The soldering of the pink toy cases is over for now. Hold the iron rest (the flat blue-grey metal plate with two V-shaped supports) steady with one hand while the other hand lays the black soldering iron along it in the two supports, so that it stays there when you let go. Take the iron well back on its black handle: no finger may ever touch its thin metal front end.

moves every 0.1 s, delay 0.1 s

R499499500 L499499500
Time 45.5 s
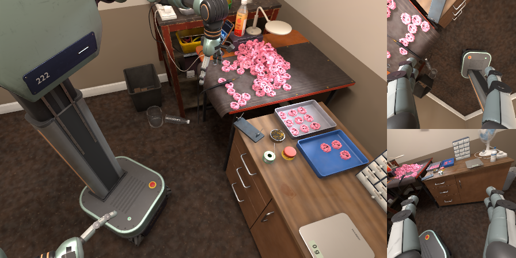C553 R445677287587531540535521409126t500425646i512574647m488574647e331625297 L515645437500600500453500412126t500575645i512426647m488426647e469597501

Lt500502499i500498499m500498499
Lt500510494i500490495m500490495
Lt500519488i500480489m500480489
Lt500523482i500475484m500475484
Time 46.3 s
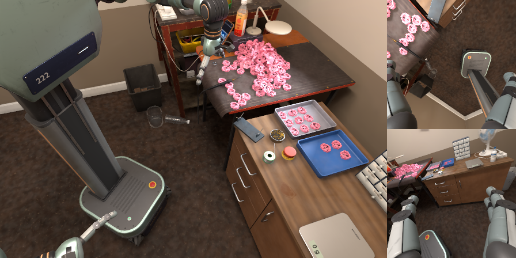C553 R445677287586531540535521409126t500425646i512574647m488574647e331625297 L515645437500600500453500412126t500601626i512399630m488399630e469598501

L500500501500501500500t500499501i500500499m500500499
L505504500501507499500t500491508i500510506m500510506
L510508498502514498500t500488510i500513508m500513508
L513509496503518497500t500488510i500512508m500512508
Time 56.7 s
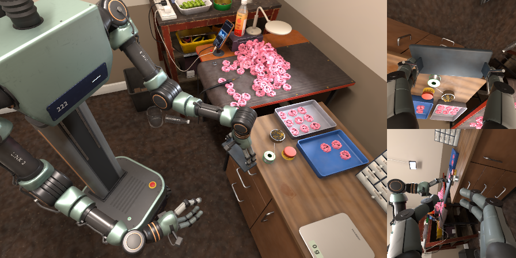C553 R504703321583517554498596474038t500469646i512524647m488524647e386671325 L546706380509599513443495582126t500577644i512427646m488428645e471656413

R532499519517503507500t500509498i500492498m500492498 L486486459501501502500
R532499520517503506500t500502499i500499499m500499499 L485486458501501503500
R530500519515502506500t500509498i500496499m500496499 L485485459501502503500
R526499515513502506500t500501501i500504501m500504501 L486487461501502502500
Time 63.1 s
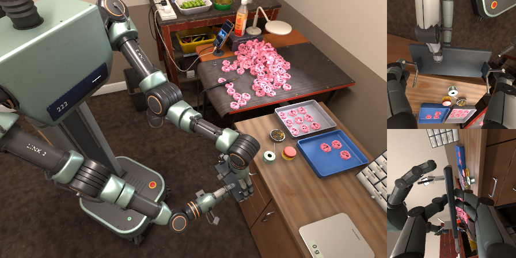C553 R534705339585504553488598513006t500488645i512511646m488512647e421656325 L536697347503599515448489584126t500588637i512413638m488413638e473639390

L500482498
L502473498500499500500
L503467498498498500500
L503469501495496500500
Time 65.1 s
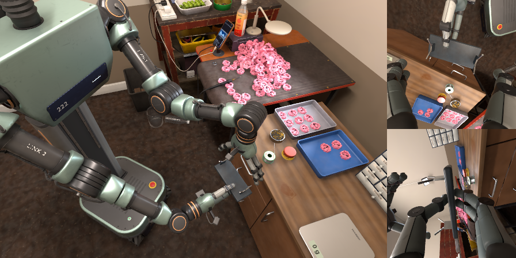C553 R534705339585504553488598513006t500488645i512511646m488512647e421656325 L538679350500600494433505574126t500587638i512414639m488413639e474643396

Lt500489507i500511507m500511507
Lm500509505
Lt500495502i500505503
hold
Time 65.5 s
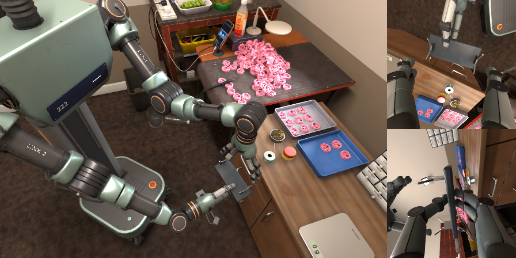C553 R534705339585504553488598513006t500488645i512511646m488512647e421656325 L538679350500600494433505574126t500576645i512424646m488424646e474643396

hold
L499498500
R498493500e501495499 L499494500e502494500
R498486500e501488499 L499487500e502487500
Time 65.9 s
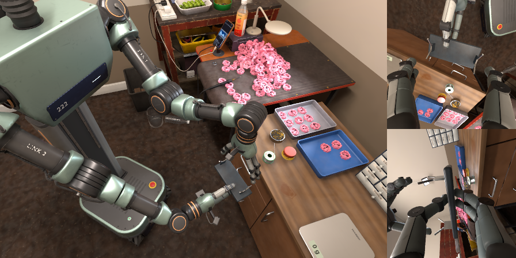C553 R534705339585504553488598513006t500488645i512511646m488512647e421656325 L538679350500600494433505574126t500575645i512426647m488426647e474643396

R498478501e499483501 L498480501e502480500
R498471501e495483504 L498474501e503477499
R498472501e496483503 L498474501e503477499
R498476500e500480500 L499477500e503477500
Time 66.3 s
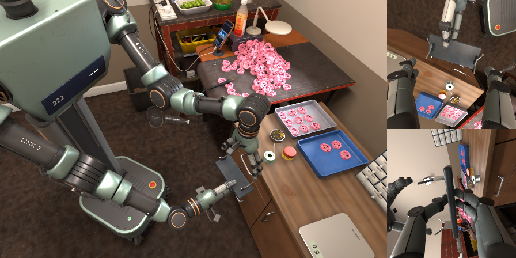C553 R534695339585504553488598513006t500488645i512511646m488512647e420651327 L538670350500600494433505574126t500575645i512426647m488426647e474637395

R498479500e502478498 L499480500e502478500
R499478500e502478499 L499479500e502478500
R499477501t500521489m500481491e502479499 L499479501e502478500
R498478501e503478498 L498480501e502479500
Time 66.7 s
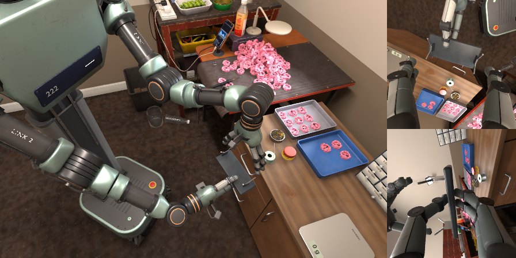C553 R534687339585504553488598513006t500488645i512511646m488512647e419643327 L538662350500600494433504574126t500575645i512426647m488426647e474628395

R498480501e503478498 L498481501e501479501
R498482500e506475495 L498484501e501480501
R498489500e509478494 L499490500e501484501
Re507487495
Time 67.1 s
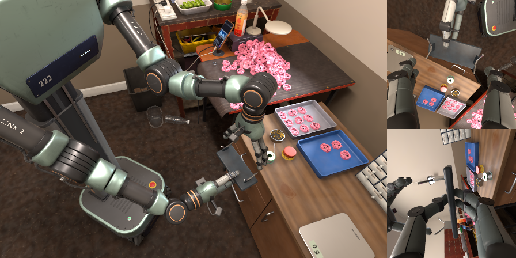C553 R534679339585503553488598513006t500488645i512511646m488512647e421632326 L538654350500600494433505574126t500575645i512426647m488426647e474618395

hold
hold
hold
L500497511498493498500t500499500i500502500m500502500
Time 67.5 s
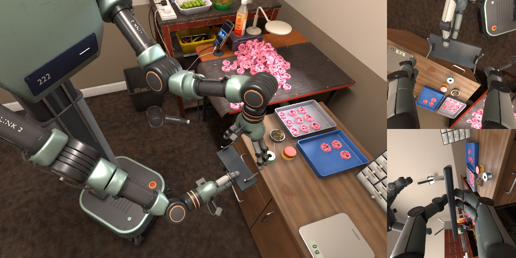C553 R534680339585504553488598513006t500488645i512511646m488512647e421631326 L538655350500600494433505574126t500575645i512426647m488426647e474618396

L502496522495486496500t500490500i500510500m500510500
L504496527494482495500t500489500i500512500m500512500
L504496526495482495500t500489500i500510500m500511500
R499497501 L504496526495482495500t500492499i500510499m500511499
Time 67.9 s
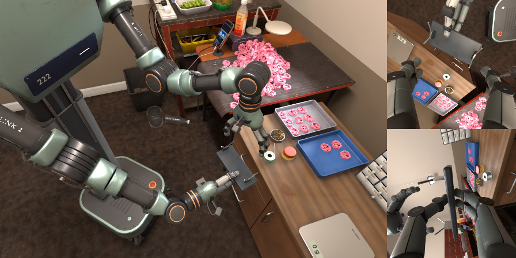C553 R534680339585504553488598513006t500488645i512511646m488512647e421631326 L540653358508599488420513559112t500565646i512436647m488436647e472624401

L504496526495483495500t500493500i500510500m500511500
L504496525495483495500t500494500i500510500m500511500
L504496526495482495500t500494500i500511500m500512500
R496497501501500501500 L503497527495482495500t500493500i500511499m500512496
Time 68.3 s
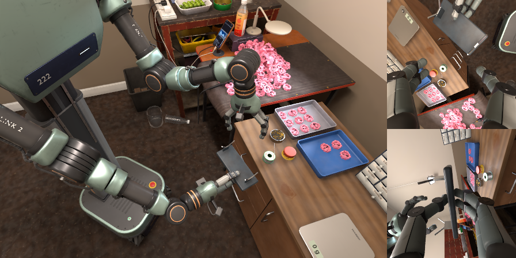C553 R534680339585503553488598513006t500488645i512511646m488512647e422631325 L543652369519597484409523535092t500557646i512447647m488449647e469631410

R495497501 L502499527495482496500t500492500i500511495m500511492
R495497501501499501500 L500502529495482496500t500492500i500512489m500513485
R495496501502498502500 L499504530495482497500t500492498i500513485m500511487
R495496500502498502500 L498506532495482498500t500491494i500511488m500511491
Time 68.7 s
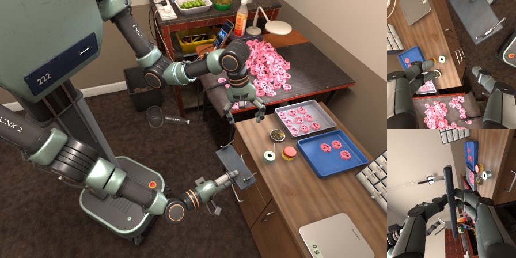C553 R533680340584505554486598514006t500488645i512511646m488512647e420632326 L544653381529594484405531508067t500548646i512463640m488465636e466636421

R495497500 L497507533495482498500t500491491i500510493m500503497
R496497501501499501500 L496509534496481499500t500490488i500503498m500504499
R496497501502499501500 L495511535496481500500t500489489i500504500m500503500
R497497500501499501500 L494513535496482500500t500491492i500502500
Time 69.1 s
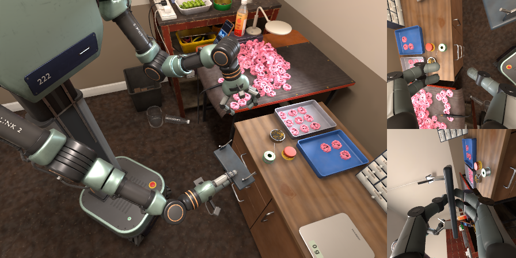C553 R532679340583506556483597515006t500488645i512511646m488512647e418634327 L543657395535593486408532479047t500536635i512473631m488472631e462640437

L492515536496482500500t500493496
L492516537496482500500t500503503i500502499m500502499
L492516539495481501500t500500503i500506498m500506498
L492516539495481501500t500499500i500501500m500501500
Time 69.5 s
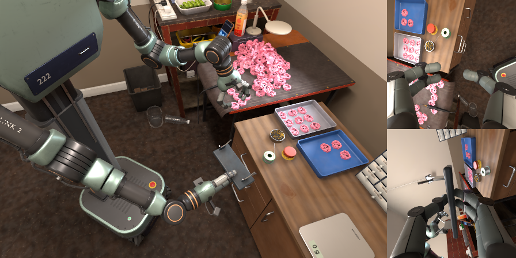C553 R531679340583506556482597515006t500488645i512511646m488512647e418634327 L540664411538592491417530453039t500531631i512475630m488475630e458640457

L492515537496482501500t500495496i500499500m500498500
L491515537496482501500t500490494i500501499m500501499
L491516537495481501500t500498499i500498501m500499501
L492516538495481501500t500500501i500499501
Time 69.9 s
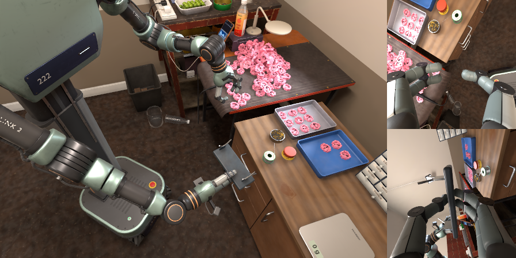C553 R531679340583506556482597515006t500488645i512511646m488512647e418634327 L537671428539592495433524430031t500524628i512477630m488476629e454632478

L492516538496481501500
L492516538496481501500
L492515538496481501500
L492515538495481501500
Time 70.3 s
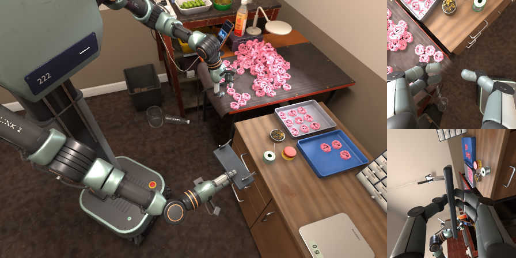C553 R531679340583506556482597515006t500488645i512511646m488512647e418634327 L533680446538593500458517411033t500526629i512475631m488475631e452615499

R498498500 L492515537495482500500
L492515536496482500500
L492516538496481501500
L492515537496481501500
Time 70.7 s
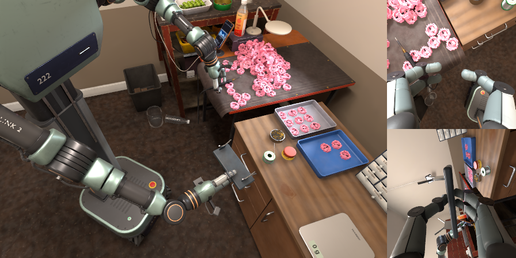C553 R531679340583506556482597515006t500488645i512511646m488512647e418634327 L530687463536593504484511402033t500526630i512475631m488475631e454600507

L492515537496482501500
L491515537495482501500
L491515539495481501500
L492516538496481501500
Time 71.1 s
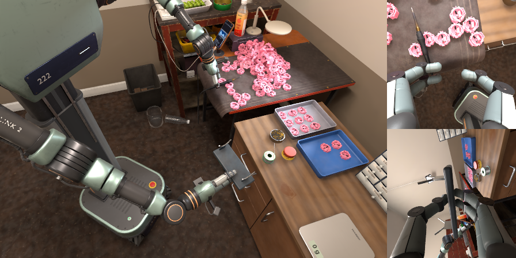C553 R531679340583506556482597515006t500488645i512511646m488512647e418634327 L528694477534594507508504400034t500526630i512475631m488475631e456591510

L493517538497483501500
L494519533498489500500
L495519525499495500500
L497512512
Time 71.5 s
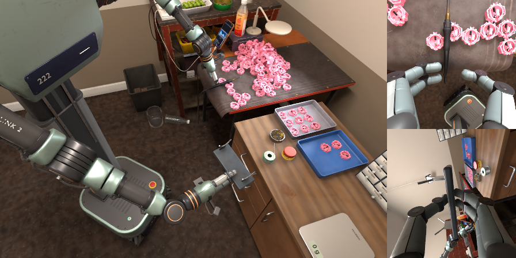C553 R531679340583506556482597515006t500488645i512511646m488512647e418634327 L525702492531595509528500404034t500526630i512475631m488475631e453592510

L498504504
hold
hold
hold
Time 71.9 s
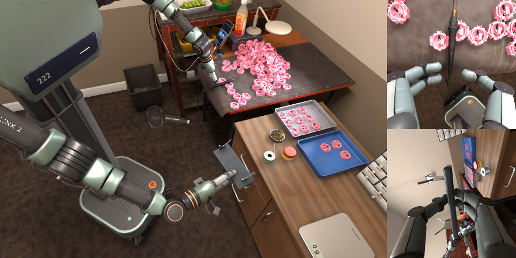C553 R531679340583506556482597515006t500488645i512511646m488512647e418634327 L525705494531595509529500404034t500526630i512475631m488475631e451597510

L498498500
L497497500
L497497499
hold
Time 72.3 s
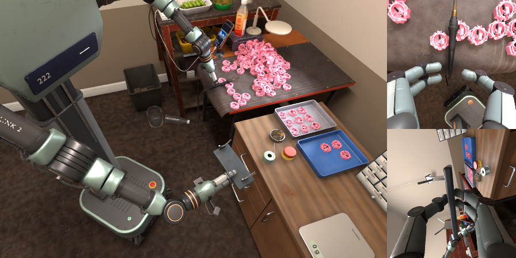C553 R531679340583506556482597515006t500488645i512511646m488512647e418634327 L525704494531595509529500404034t500526630i512475631m488475631e451596510

hold
hold
L501507502500501500500t500499500i500501500m500501500
L504517504500502500500
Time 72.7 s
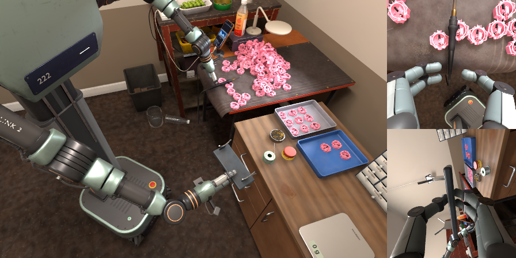C553 R531679340583506556482597515006t500488645i512511646m488512647e418634327 L525705494531595509528500404034t500526630i512475631m488475631e451596510

L504523504
L505524503500501499500
L504519502500501499500
L503514501
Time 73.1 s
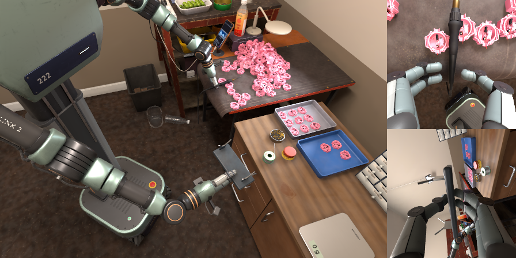C553 R531679340583506556482597515006t500488645i512511646m488512647e418634327 L527715496531595508526500404032t500525629i512476631m488476631e446610504

L502510501
L501508500
L500504500
hold
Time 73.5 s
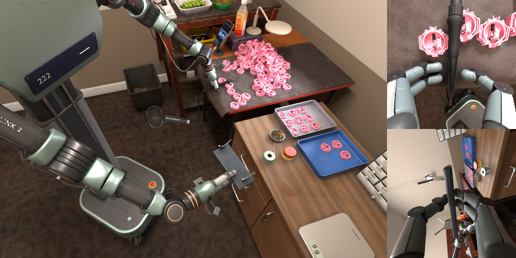C553 R531679340583506556482597515006t500488645i512511646m488512647e418634327 L529720496531595508526500403032t500525629i512476631m488476630e446617499

L499500500
hold
Lt500496500i500504500m500503501
L499499500i500505500m500504501
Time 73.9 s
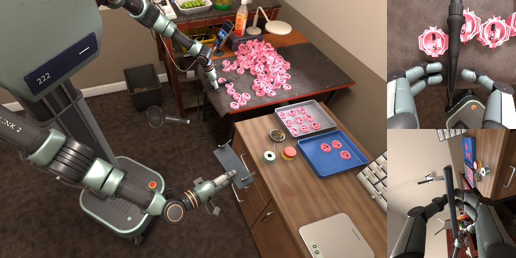C553 R531679340583506556482597515006t500488645i512511646m488512647e418634327 L529720496531595509526500403031t500525629i512476631m488477630e446618498

L499498500t500496500i500505500
Lt500497500i500505500m500504501
Lt500497500i500505500m500504501
L499498499i500505500m500505501
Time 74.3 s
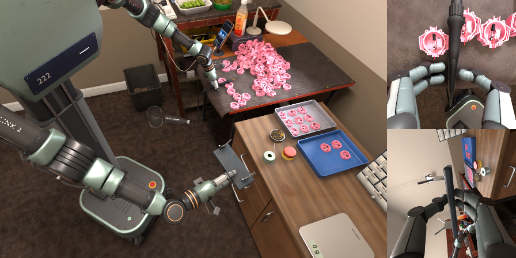C553 R531679340583506556482597515006t500488645i512511646m488512647e418634327 L529720496531595508526500403021t500520630i512483631m488481630e446617498

Lt500497500i500505500m500505500
Lt500496500i500505500m500505500
Lt500496500i500505500m500505500
Lt500496500i500505500m500505500
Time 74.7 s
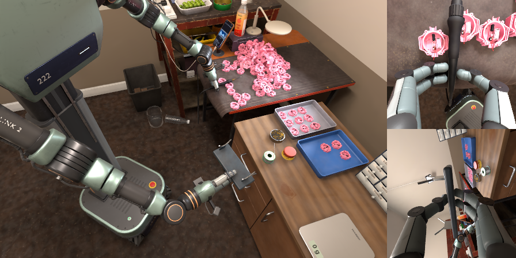C553 R531679340583506556482597515006t500488645i512511646m488512647e418634327 L529720496532595508526500403012t500517630i512488631m488487631e446617499

Lt500501500i500500499m500505500
Lt500498498i500503498m500502499
Lt500492495i500507496m500505497
Lt500487491i500511494m500508494
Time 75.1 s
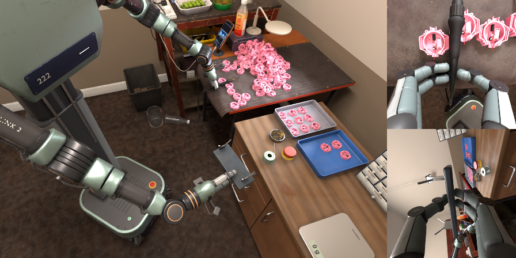C553 R531679340583506556482597515006t500488645i512511646m488512647e418634327 L529720496532595508526500403010t500516629i512489630m488489631e446617499

Lt500486492i500511494m500509494
Lt500486492i500512494m500511494
L499497500t500487493
L499493500
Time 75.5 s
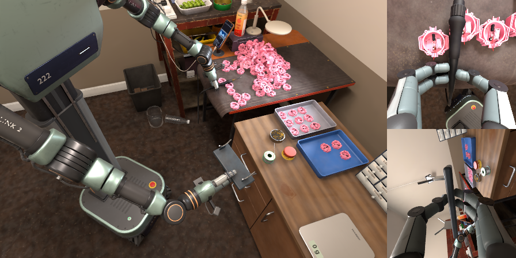C553 R531679340583506556482597515006t500488645i512511646m488512647e418634327 L529720496532595508526500403008t500515629i512490630m488489630e446617499

L499488500
L498484500
L499479499
L499471496500501500500
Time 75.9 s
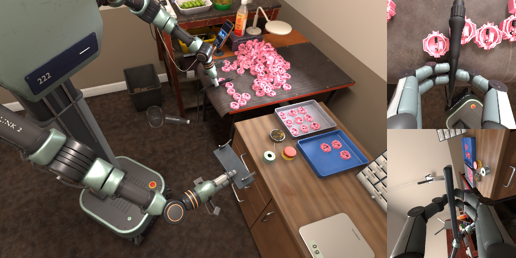C553 R531679340583506556482597515006t500488645i512511646m488512647e418634327 L529715496532595508526500403008t500515629i512490631m488489630e446613501

L500466490500503500500
L502468475499507501500
Ri500483492m500480490 L504474461498511502500
L505478455499512502500
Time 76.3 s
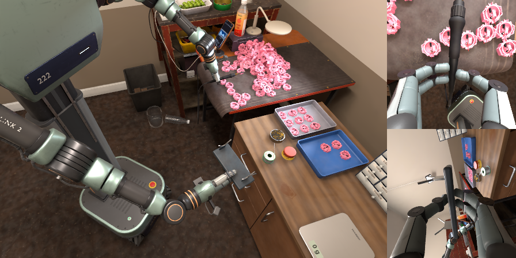C553 R531679340583506556482597515006t500488645i512511646m488512647e418634327 L530702488531595505519499402008t500515629i512490631m488489630e451600508

L505480454499513502500
L505481454498513502500
L505481453498513501500
L505482454498513501500
